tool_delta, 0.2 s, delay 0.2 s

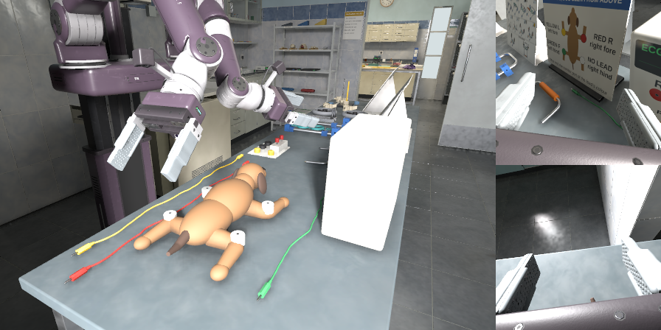R -156 166 426, -33 65 -68, -90 1 44, 94. L 157 169 840, 87 30 40, 27 40 -88, 94. Base. Camera 1257, 0 36 93, 100 0 0

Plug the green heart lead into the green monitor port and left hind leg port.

R498497497500500500500 L500500504500500500500 B551570560
